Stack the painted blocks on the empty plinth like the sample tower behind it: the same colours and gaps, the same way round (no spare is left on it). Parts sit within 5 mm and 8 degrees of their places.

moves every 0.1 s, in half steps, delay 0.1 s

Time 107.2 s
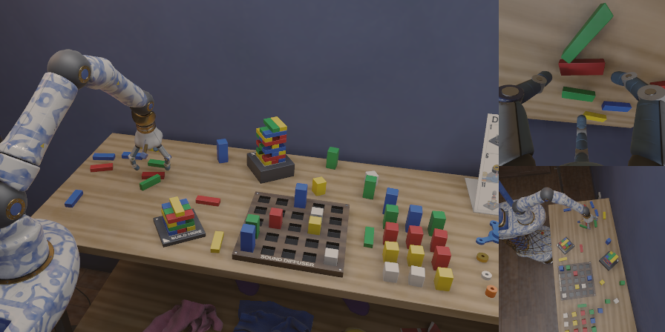C533 R423719600500597526414487549099t500442647i549529646m450529647e398609524

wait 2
R500508500
R499516503500498500500t500504500i497498500m503499500
R499524503t500507500i495497500m505498500
R500526500t500506500
R500522500t500503500i495497500m504497500
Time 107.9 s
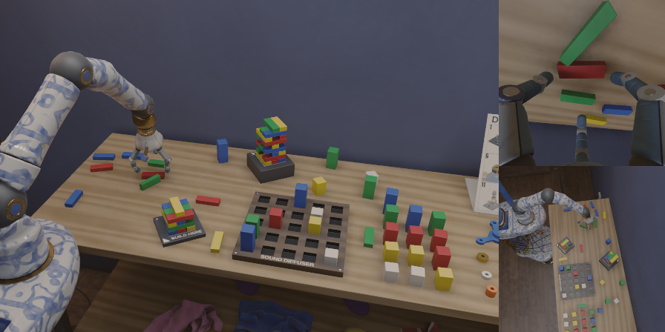C533 R423722601499597526413487548094t500445647i547528646m452528647e399611526

R500516500m504497500
Rm503498500
Rt500499500
Rt500503500i494496500m505497500
hold
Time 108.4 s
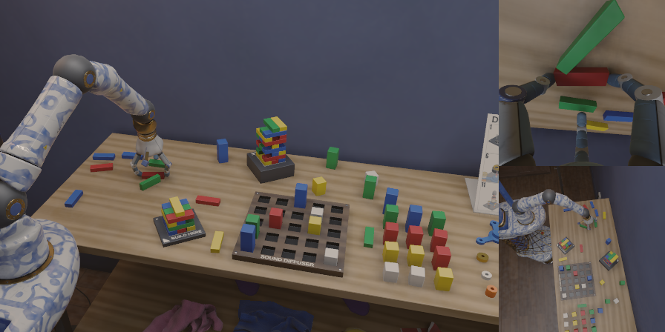C533 R423726601499597526413487548086t500447647i544526646m457525647e400613527

R500498500t500506500i494496500m506497500
R500486500t500507499i495495499m505497499
R499470498t500506500
R503446492500498500500t500504500i497495500m501500500
R508424482500496500500t500503500i498495500m498501501
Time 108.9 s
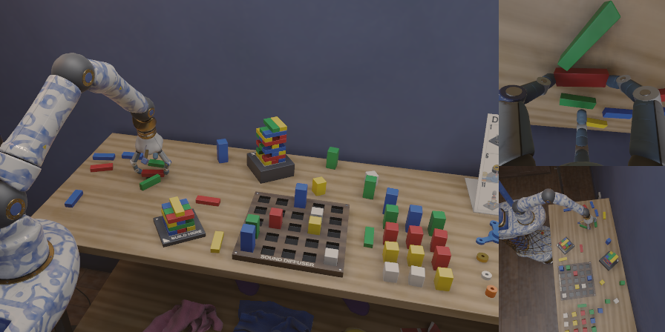C533 R423723601499597526413487548078t500449647i541526646m464521646e399611526

R517416461500492500500t500502500m497502501
R525422441500490500500i498496500e497446441
R532434426498488501500m498501500
R533446419498484501500t500502500i498497500m498501500
R539460412498482501500
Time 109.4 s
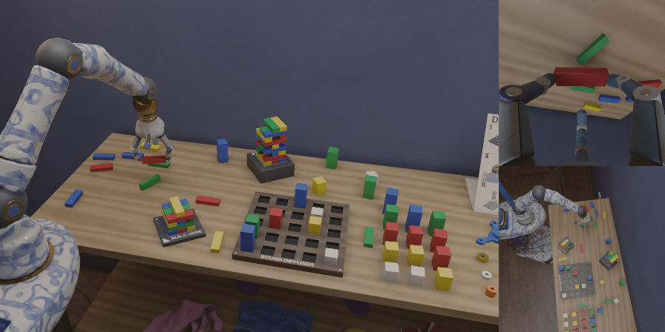C533 R428702588498597526410487541081t500448647i542525647m461522647e398597511

R539470406499484503500
R540478403499484503500
R540486403500482500500t500504500i497496500m501499500
R540494402500482500500m502499500
R541500401498482501500i496495500
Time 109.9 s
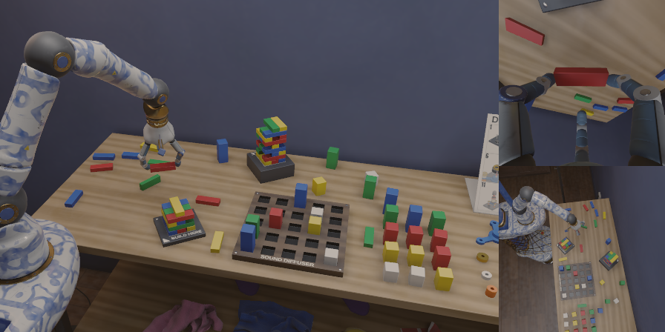C533 R439694563494596526404487526082t500448647i542525647m460523647e401589493

R537506411498484501500
R533512423498486501500t500502500i497496500m500500499
R522514447498490501500m499501500
R512514470498494501500m498501500
R504510488i498497499
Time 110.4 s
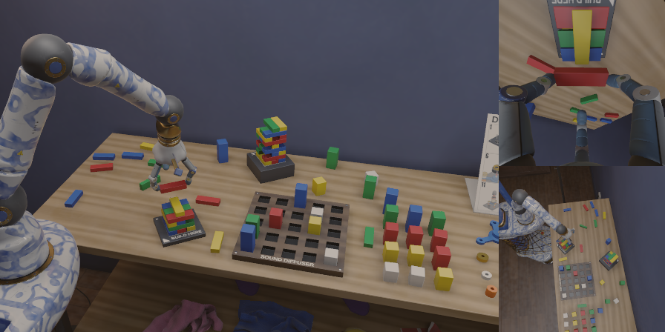C533 R448696542490596524402487513080t500448647i542525647m462522646e404587484

Rt500502500
hold
Rt500503500i497496500m501499500
Rt500504500i496495500m502499500
Rt500505500i495494500m503498500
Ri496495500m502499500
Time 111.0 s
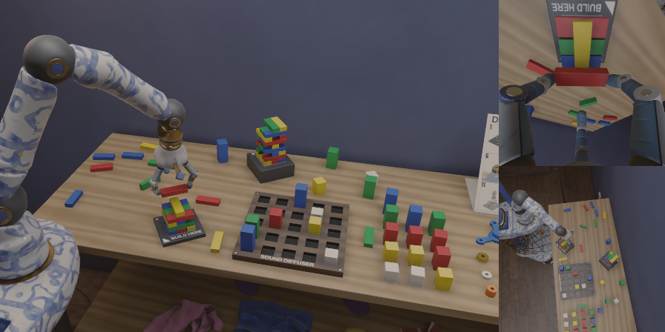C533 R449698539490597524402487512080t500448647i542525647m461522647e405588483

Rt500503500i497495500m500500499
Ri498496500m498501500
R500506500t500502500i498497500
R500512500
R500518500
R500522500t500501500i498498500
R500520500i499499500
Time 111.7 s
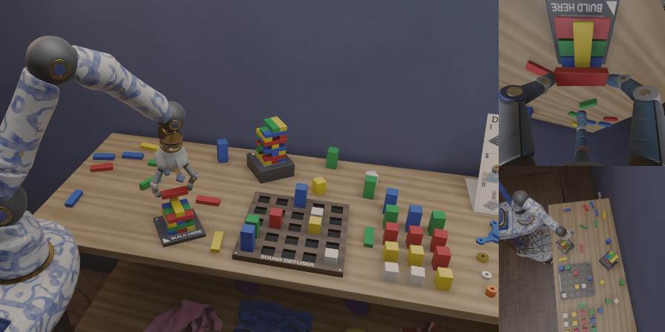C533 R449700539490597524402487512081t500448647i542525647m461523647e406588484

R500514500t500499500i501500500
Rt500499500i501501500m499501500
Rt500498500i502501500m498501500
Rt500497500i503501500m497502500
Rt500494500i505503500m493504500
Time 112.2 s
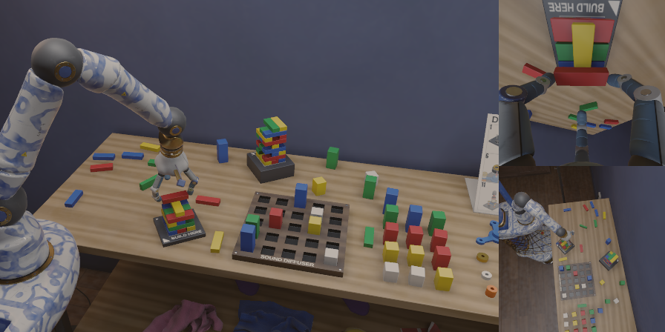C533 R449703539490597524402487512084t500447647i543526647m460523647e408589485

Ri506503500m491505500
Rt500498500
Rm495503500
R500492500
R498482501
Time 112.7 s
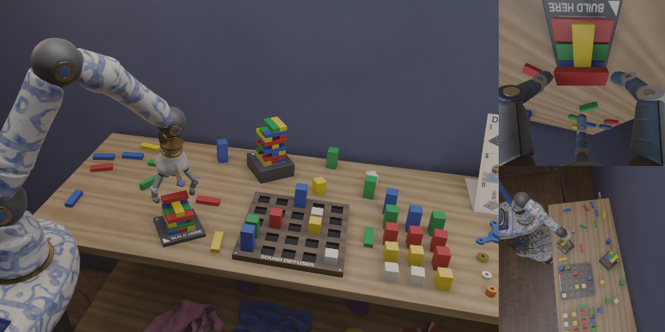C533 R449703539490597524402487512099t500442647i549529647m451528647e408589485

R492482512499496498500
R481488529497492497500
R469500553492488497500
R456512570490484495500
R451522581490480495500
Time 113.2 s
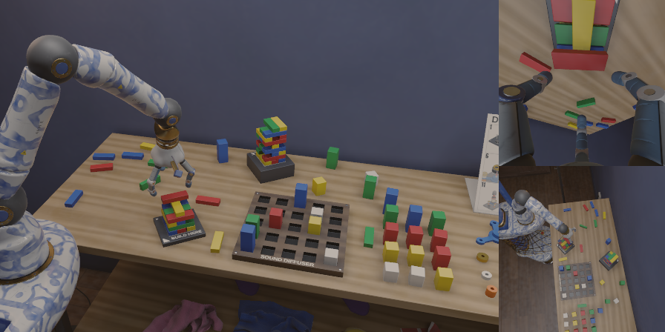C533 R445700545490597520401489507099t500442647i550529647m450529647e405589488

R448526582489478493500
R448530584489480493500
R448532584491480493500
R448536582493480492500
R447538580492480490500
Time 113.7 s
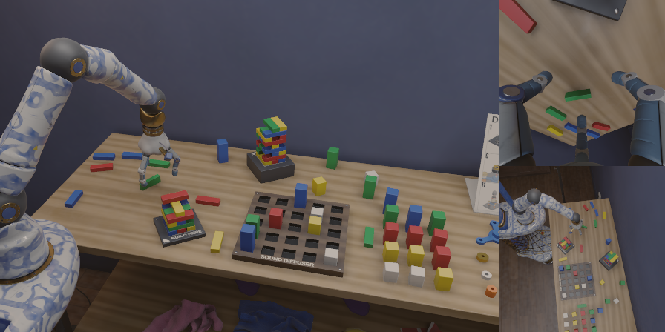C533 R431708568493599508401494488099t500442647i550529647m450529647e404596506

R453538573492482490500
R458538565493484492500e473544564
R470532546496488495500
R484524525
R495512508502498499500
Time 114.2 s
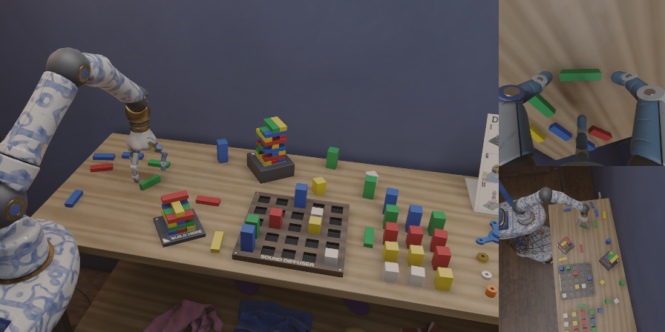C533 R419718585499600500404499474099t500442647i550529647m450529647e398608523

R498504501
hold
hold
hold
R499508503
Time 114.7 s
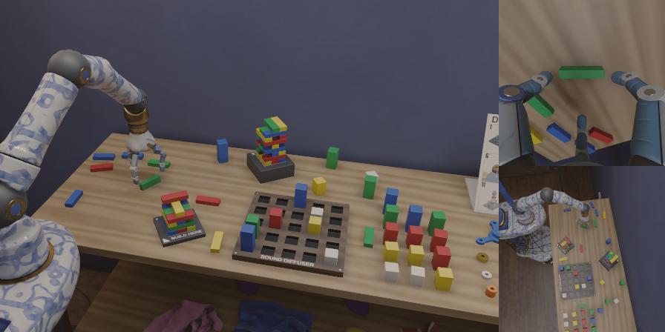C533 R418720587499600500404500472099t500442647i550529647m450529647e398609524

R499516503499498498500
R498524501
R497528499t500504500i499499500m502499500
R499524498t500506500i497498500m504498500
R500516500
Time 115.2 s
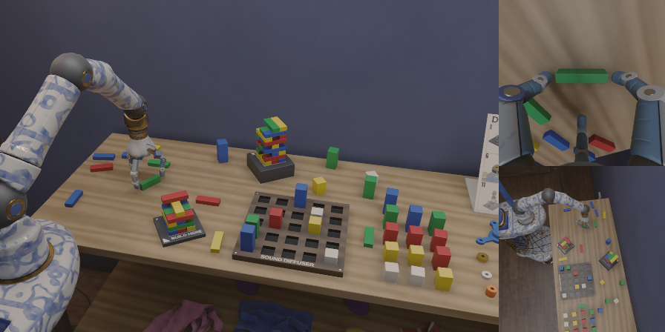C533 R418726587500600500404500471098t500444647i550529647m450529647e398612526

Ri497498500m504498500
Ri497498500m504498500
R500500500i497498500m504498500
Rt500501500i496498500
Rt500503500
R500500500503500501500t500503499i496497499m504497499
R502498499504500505500t500504499i495496499m506496499
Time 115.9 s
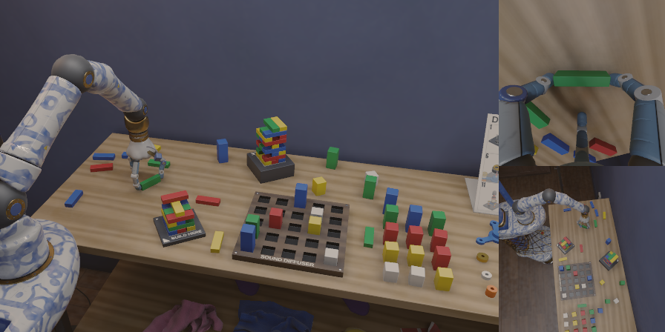C533 R418727587500600500404500471086t500448647i544526647m457525647e399613527

R502494499505500509500t500505499i494496499m506496499
R503492497512500515500t500506500i494495500m505497500
R504490494518500519500t500505500i496496500m502499500
R506490493521500522500t500503500i498496500m499500501
R506492493522500524500i499496500m498501501
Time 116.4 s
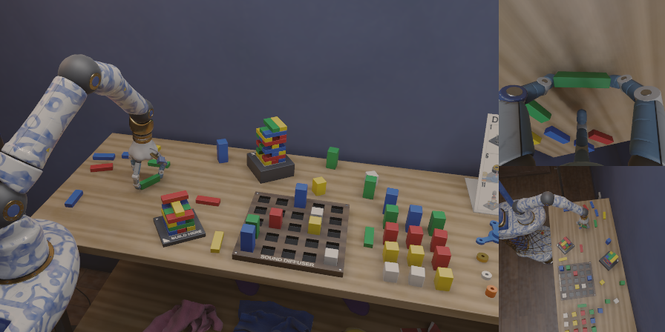C533 R418726587492599507404494471078t500450647i542526646m463521646e406611522

R506492493522500524500t500502500
R506492493522500524500m498501500
R506494493520500524500i499497500m498501500
R508496493522500524500t500502500
R506498493522500524500m499501500
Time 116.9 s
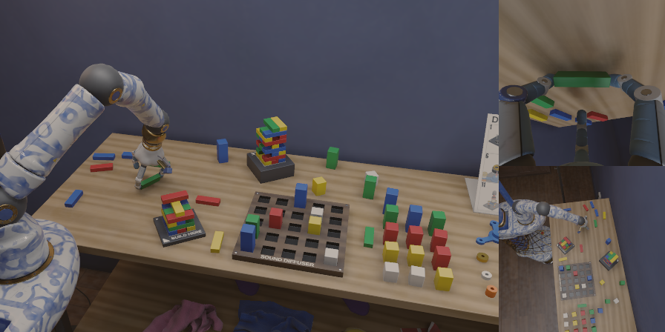C533 R419723586470591528408479468081t500450647i543526647m461522647e422613509

R505500492522500524500
R505500492520500524500e565552441
R506500493519500523500i499498500e563558440
R507502495515500516500e546550453
R503502497511500511500t500501500
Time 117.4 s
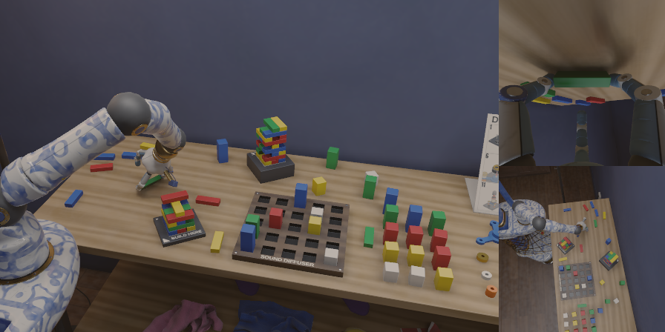C533 R420722585453577543413468464082t500450647i544526647m460523647e439625494

Ri499499500
Rt500499500i501500500
R500500500t500498500m499501500
Rt500497500i502501500m498501500
Rt500497500i503501500m497502500
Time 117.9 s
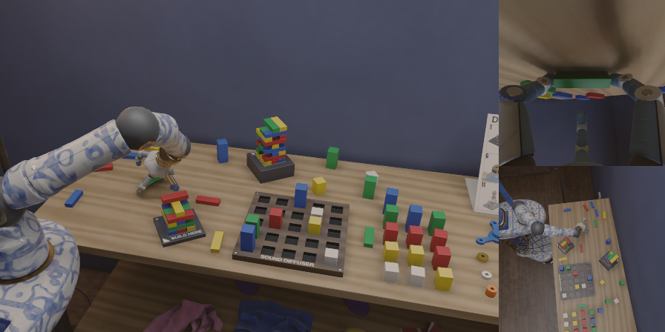C533 R421722584448571548415464461083t500449647i545527647m460523647e442629490

Rt500494500i505503500m493504500
Ri505502500m491505500
Ri503501500
hold
hold
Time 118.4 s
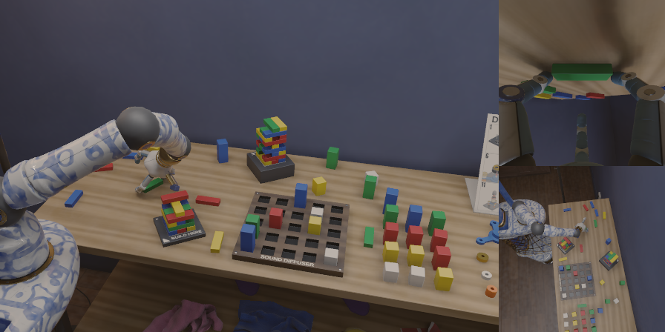C533 R421722584448571548415464461098t500442647i550529647m452528647e442629490

hold
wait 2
R500488500
R497478499e500492489
R488474496497498497500e496486491
R476476492493494494500
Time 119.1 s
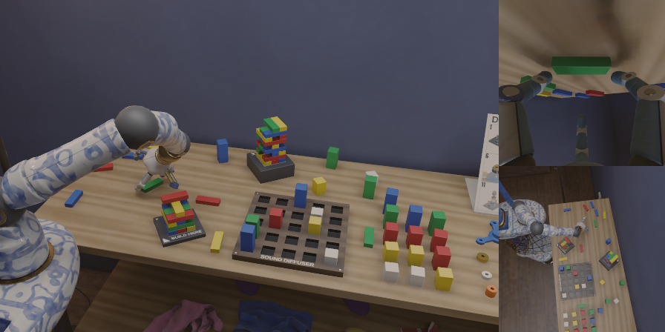C533 R420720584449571548415464461099t500442647i550529647m450529647e442628489

R456480487491488486500
R439484480487482482500
R428488478484480480500
R424492475483480479500
R424496475484478476500
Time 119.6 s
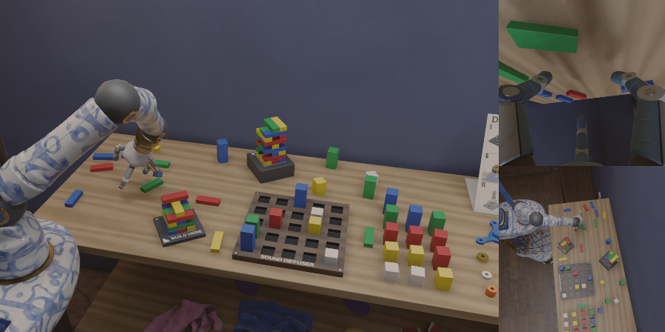C533 R405716579455583532416472453099t500442647i550529647m450529647e433615494

R422496476484478476500
R422498476484478476500
R424500475486480475500
R422502476488480475500
R420502475488478475500
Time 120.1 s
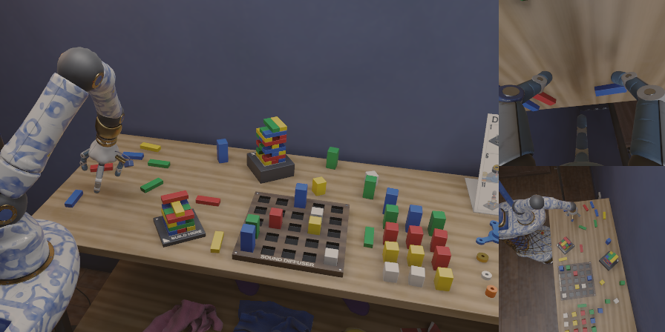C533 R384716571471595513422484440099t500442647i550529647m450529647e412601504

R422504474489478472500
R422508476492480473500
R429510478493482475500
R439512480494482479500
R456514487496488484500
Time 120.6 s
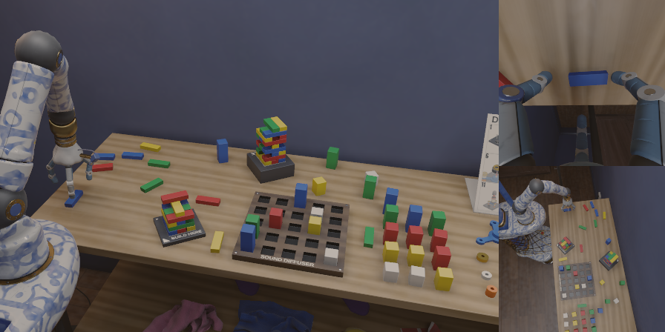C533 R364718565494600501432497427099t500442647i550529647m450529647e388594512

R476514492498494490500
R490508495
hold
hold
hold
hold
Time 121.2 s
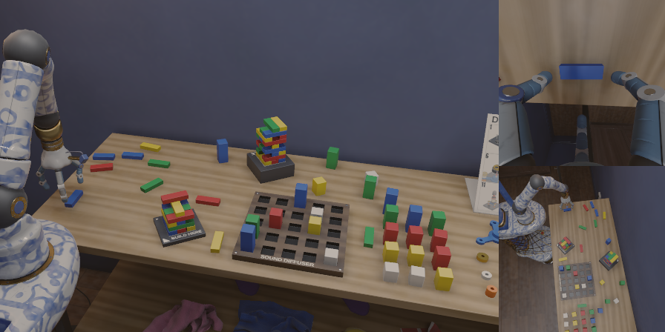C533 R360721563500600500435500424099t500442647i550529647m450529647e380595515

R498508501
R496516501t500505500i498499500m502499500
R498524501t500507500i496498500m504498500
R500528500t500506500
R500522500i496498500m504498500
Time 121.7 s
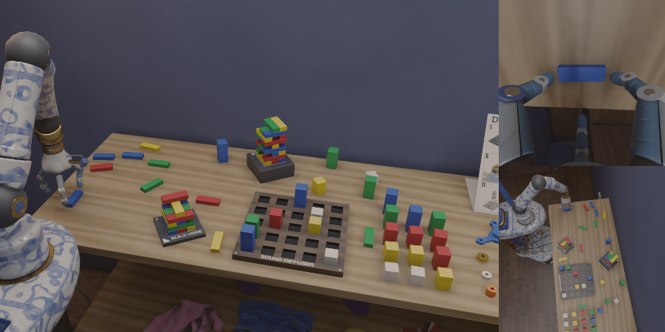C533 R359725563500600500435500424093t500447647i548528647m452528647e380597518

R500514500i496498500m504497500
R500508500i497498500
R500502500i499499500m501499500
Rt500504500i495497500m505497500
Rt500505500i494496500
R500498500t500506499i494496499m506497499
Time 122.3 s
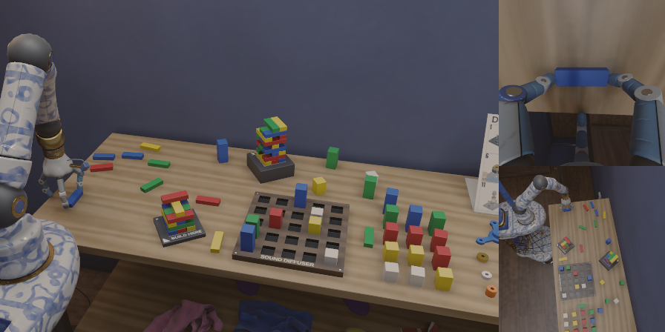C533 R359728563500600500435500424086t500448647i544526647m457525647e379599520

R502488499t500506499i494495499m505498499
R506476498i496495499m502499499
R522468491500506500500t500504500i497495500m500500501
R544466486500514500500t500503500i498495500m498501501
R569460478498522501500t500502500i499496500m497501501
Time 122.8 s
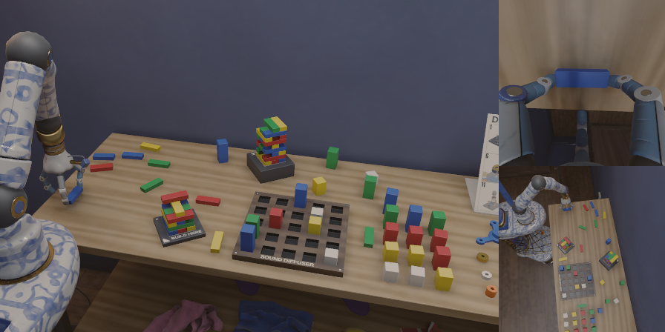C533 R361723562500600500434500425079t500450646i542527647m463522646e381596517

R586458472498528501500m498501500e522468447
R593460469500530500500t500502500m498501500
R593462469500530500500i499497500
R595464468497530499500
R597464468497530499500t500502500m499501500
